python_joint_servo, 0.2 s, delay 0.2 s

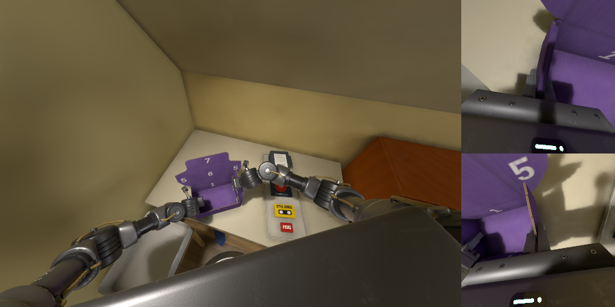R joints 28 27 -55 93 -47 -58 103, 495 -156 117, 39 11 -91, 3 -99 -11, 2. L joints 33 16 -84 72 -11 -58 95, 495 102 22, 48 3 -87, 5 -100 0, 9. Torso joints 945. Base. Camera 121 -18 875, 61 -15 -78, -24 -97 0
right.servo_j([0.483, 0.473, -0.955, 1.628, -0.826, -1.019, 1.792])
right.gripper.move(0.002)
left.servo_j([0.576, 0.281, -1.467, 1.261, -0.184, -1.007, 1.665])
left.gripper.move(0.009)
torso.move(0.945)
base.move(0.000, 0.000, 0.000)

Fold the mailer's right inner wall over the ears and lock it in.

right.servo_j([0.463, 0.551, -0.916, 1.684, -0.819, -0.928, 1.793])
right.gripper.move(0.018)
left.servo_j([0.581, 0.273, -1.509, 1.243, -0.126, -0.994, 1.661])
left.gripper.move(0.008)
